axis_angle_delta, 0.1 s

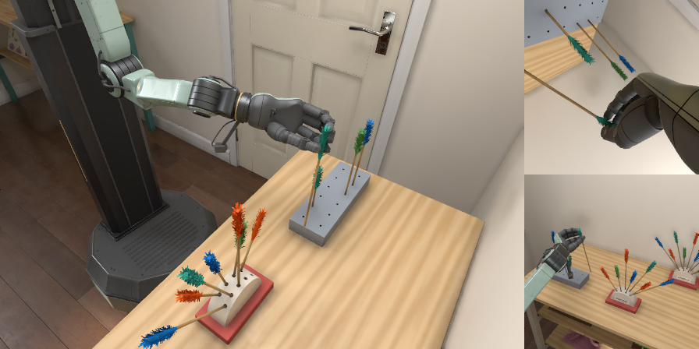R 718 100 1049, 99 -14 0, 13 96 -23, 12, tips 19 40 149, 28 71 150, 5 72 150, -17 70 145. Base. Camera 1019 -400 1492, -50 54 -68, 73 68 1

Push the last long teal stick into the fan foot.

position: 0.2 -5.3 0.2; rotation: -0.45 -0.20 -0.87 6.3; gripper: 0.0; thumb: 0.0 0.3 -0.1; index: 0.0 -0.2 0.0; middle: 0.0 0.0 0.0; ring: 0.1 -0.1 0.0
base: 0.0 0.0 0.0
